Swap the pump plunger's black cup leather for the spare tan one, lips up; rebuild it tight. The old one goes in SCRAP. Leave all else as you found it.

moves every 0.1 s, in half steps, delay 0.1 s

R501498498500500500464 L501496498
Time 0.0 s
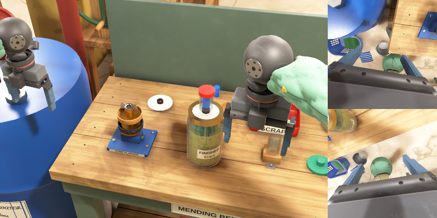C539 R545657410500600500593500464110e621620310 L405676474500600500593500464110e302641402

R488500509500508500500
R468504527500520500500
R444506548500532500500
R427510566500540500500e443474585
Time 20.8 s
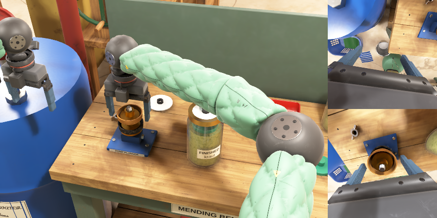C539 R470692478500600500597500474098e554629381 L405676474500600500593500464110e302641403

hold
hold
hold
hold
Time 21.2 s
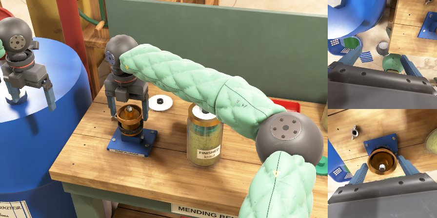C539 R470692478500600500597500474077e553630382 L405676474500600500593500464110e302641403

hold
R502492497
R502468497
R502440497500500500497
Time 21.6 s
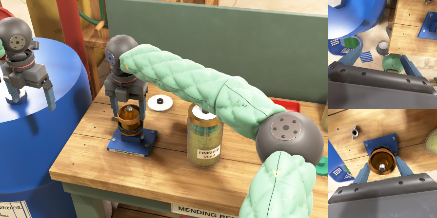C539 R470692478500600500597500474070e553630382 L405676474500600500593500464110e302641402

R500426496
R500434496
R501456498
hold
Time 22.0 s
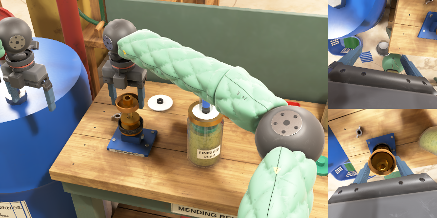C539 R470680478500600500597500474070e552624380 L405676474500600500593500464110e302641402

hold
hold
hold
hold
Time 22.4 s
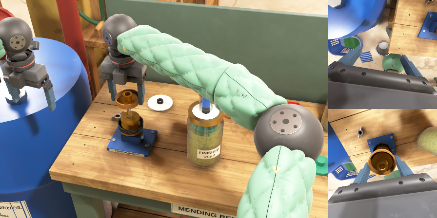C539 R470678478500600500597500474070e552624380 L405676474500600500593500464110e302641403

R494494466
R485496434500498500500e517494491
R480496412e526488483
R477502401e529490482
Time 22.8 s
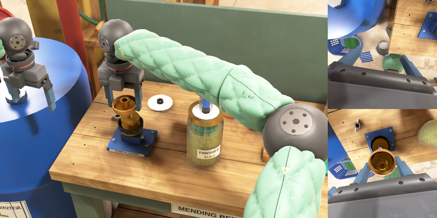C539 R468678469500600500597500475070e555622378 L405676474500600500593500464110e302641402

R477530408e527506490
R481560426e521524500
R490584457e511542513
R497598482e503554523
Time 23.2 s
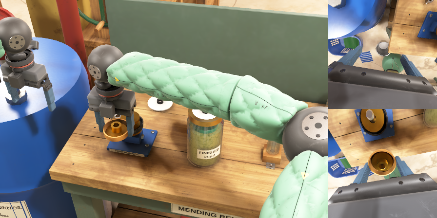C539 R463687452500600501597500475070e562620374 L405676474500600500593500464110e302641402

R500604496e498560527
R499602497e498560524
R500582496e494552522
R500562496e494544518
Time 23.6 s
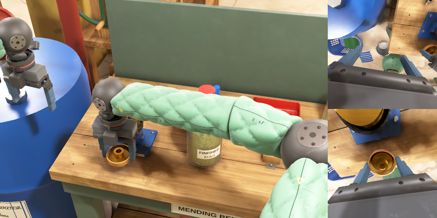C539 R463710451500600500597500475070e564630377 L405677474500600500593500464110e302641403

R501532498e492530514
R501516498502500501528e494524510
Re493514508
R502496497500500500500
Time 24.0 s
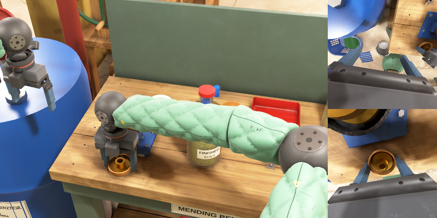C539 R463717451500600501597500475080e564635379 L405676474500600500593500464110e302641402

hold
hold
hold
R499466497
R499434497
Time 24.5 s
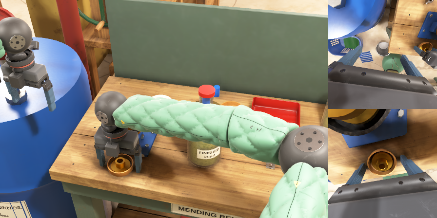C539 R463717451500600500597500475098e564635379 L405676474500600500593500464110e302641403

R501408498
R501396498e489462491
R503390499e487458490
R502390504500500500484e483462493
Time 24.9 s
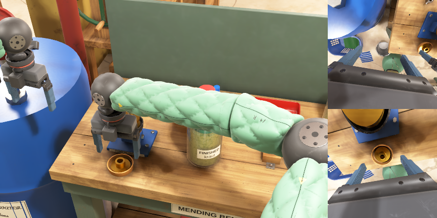C539 R463700451500600500597500475098e564627376 L405676474500600500593500464110e302641402

R510404527e476476502
R515422553e464490514
R523452580e457510526
R524482593e449528535
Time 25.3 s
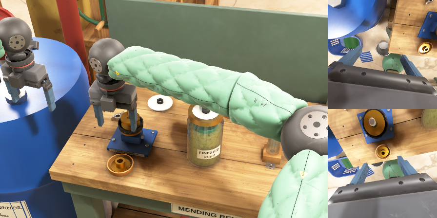C539 R465680457500600500597500475082e561620374 L405676474500600500593500464110e302641403

R525514589e452542539
R522536573e457546538
R514556543
R503564511
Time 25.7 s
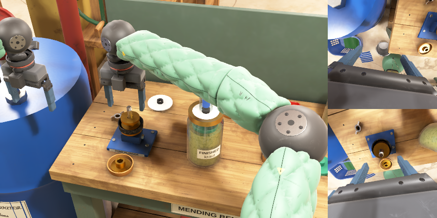C539 R469682476500600499597500475082e553625380 L405677474500600500593500464110e302641403

R501564498
R502552497
R502532497
hold
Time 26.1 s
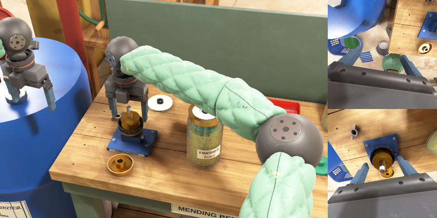C539 R470695478500600500597500475082e554632382 L405676474500600500593500464110e302641402

hold
R499496497500500500460
R499496497500500500460
R501496498500500500460
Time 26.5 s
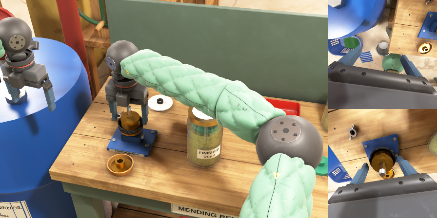C539 R470697478500600500597500475076e554632382 L405676474500600500593500464110e302641402

R502496497499500502460
R502494497500500500490
R502476497500500500490
R499454497500500500490
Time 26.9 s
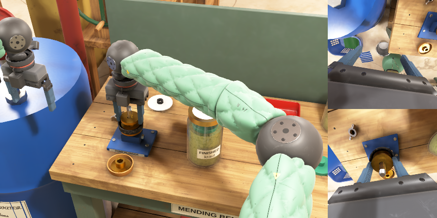C539 R470697478500600500597500475056e554632382 L405676474500600500593500464110e302641402

R501438498
R502434497e478480501
R502432497502500501500e482480499
R500434496e480486502
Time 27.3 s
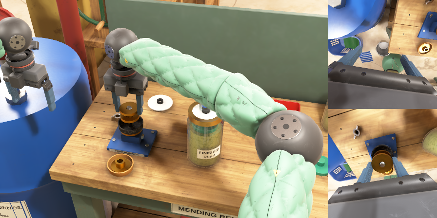C539 R470686478500600500597500475056e553628381 L405676474500600500593500464110e302641402

R501442498e476490505
R501452498e475492506
R502472497
hold
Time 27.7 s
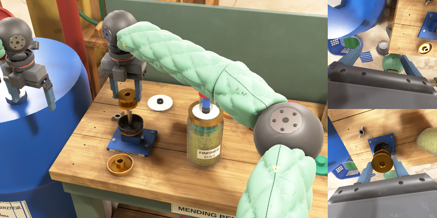C539 R470675478500600500597500475056e551622380 L405676474500600500593500464110e302641402

hold
hold
R514494471
R529494443
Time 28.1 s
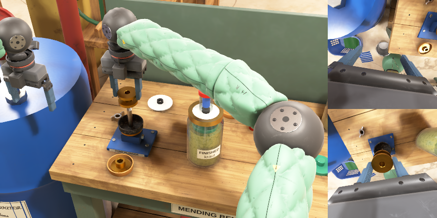C539 R470674477500600500597500475056e551622379 L405676474500600500593500464110e302641403

R545492420
R550494406
R549498404e571494458
R547508407e566498458
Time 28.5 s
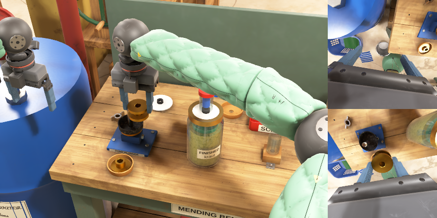C539 R479674460500600501597500475056e567619371 L405676474500600500593500464110e302641402

R539532421e557514470
R532562438e547532483
R518586464e527548504
R508598486e510554519
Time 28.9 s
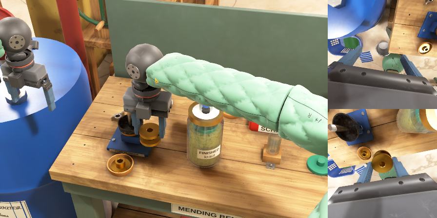C539 R487684446500600500597500475056e581620362 L405676474500600500593500464110e302641402

R500600496e502554524
R499596497e496554527
R500580496e496548523
R502556497e496538519
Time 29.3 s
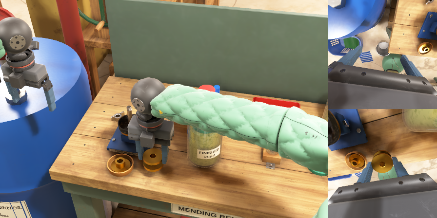C539 R487706445500600500597500475056e583630364 L405677474500600500593500464110e302641402

R502532497e493528517
R502514497500502500526
hold
R501498498500500500500
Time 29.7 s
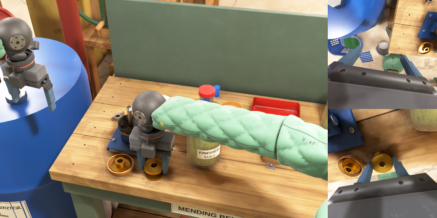C539 R487713445500600500597500475056e584634366 L405676474500600500593500464110e302641402

hold
hold
hold
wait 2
R499464497
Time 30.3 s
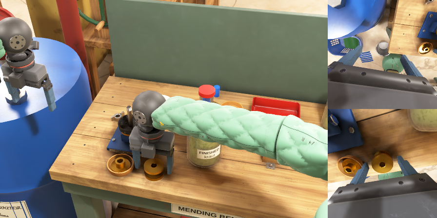C539 R487713445500600500597500475082e584634366 L405676474500600500593500464110e302641402

R499430497
R502404497e490464494
R501394498e486458492
R495390504e479460497
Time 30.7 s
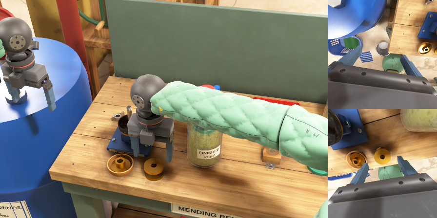C539 R487698445500600500597500475082e584629364 L405676474500600500593500464110e302641402

R491398516500500500516e467468509
R477420544
R463450571
R452476586
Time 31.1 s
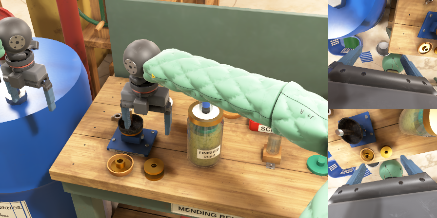C539 R483679452500600500597500475098e578620364 L405676474500600500593500464110e302641402

R451492592
R452504590e400526564
R456516583
R469540556
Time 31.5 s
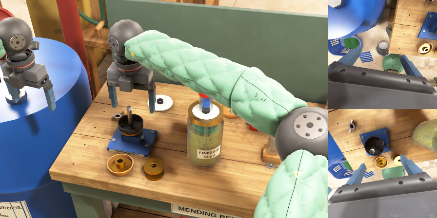C539 R473678472500600499597500475098e560622376 L405677474500600500593500464110e302641403

R487564527
R499574506
R503572499
R502564497e493538517
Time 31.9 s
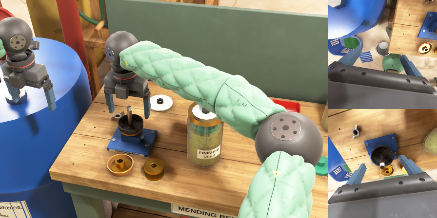C539 R470692478500600500597500475098e553630382 L405676474500600500593500464110e302641403

R499552497
R499528497
hold
R502498497
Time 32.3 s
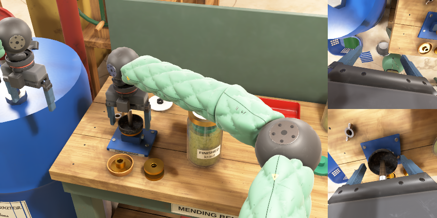C539 R470702478500600500597500475098e554634383 L404676474500600500593500464110e302641402

R500496496500500500470
R501496498
R501496498
hold
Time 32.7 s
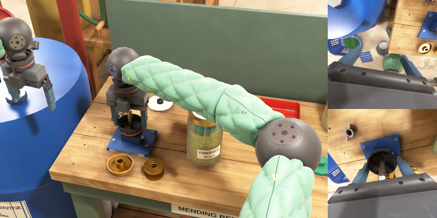C539 R470702478500600500597500475074e554634383 L405676474500600500593500464110e302641402

R501494498
R501476498
R499454497
R500438496
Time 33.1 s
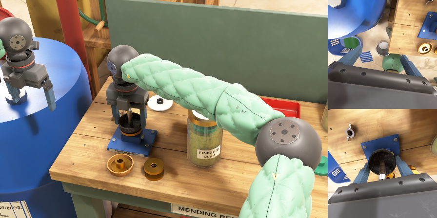C539 R470699478500600500597500475070e554634383 L405676474500600500593500464110e302641403

R500434496
R501434498
R501436498
R501444498e477484503
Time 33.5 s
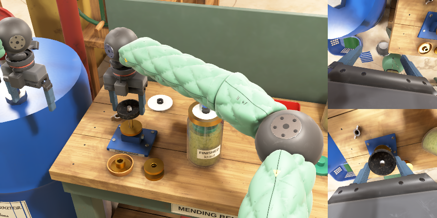C539 R470686478500600500597500475070e553628381 L405676474500600500593500464110e302641402

R502450497
R500468496
hold
hold
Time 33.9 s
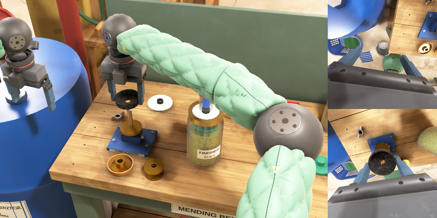C539 R469678478500600500597500475070e552623380 L405676474500600500593500464110e302641403

hold
hold
R530490513
R561484531
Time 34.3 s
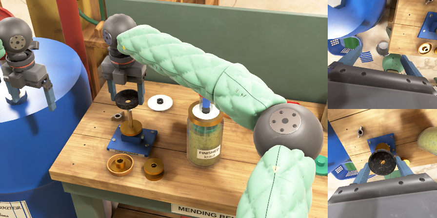C539 R470678478500600500597500475070e551624380 L405676474500600500593500464110e302641403

R589484542
R600486547
R610490546
R614494539e510522503
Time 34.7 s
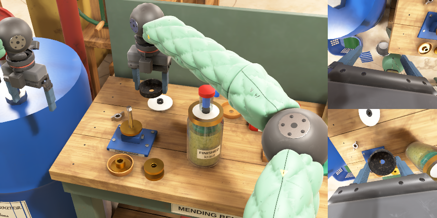C539 R489675488500600500597500475070e555626379 L405676474500600500593500464110e302641403

R618504527
R614510518
R616520512
R616524507
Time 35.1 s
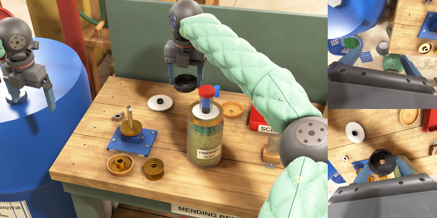C539 R514677494500600500597500475070e563629377 L405676474500600500593500464110e302641402

R615526505
R615524505
R615524505e517528498
R617524506
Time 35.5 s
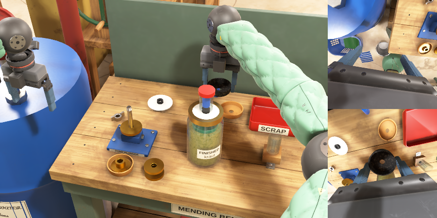C539 R539684496500600500597500475070e573635374 L405676474500600500593500464110e302641402

R615522505
R620526505
R618526504
R609526503
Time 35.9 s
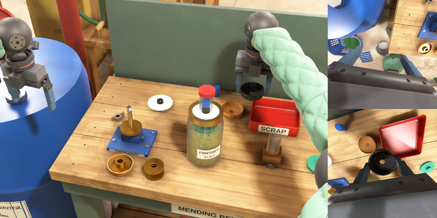C539 R564690498500600500597500475070e579639371 L405676474500600500593500464110e302641402

R591518502
R567512500
R538506499
hold
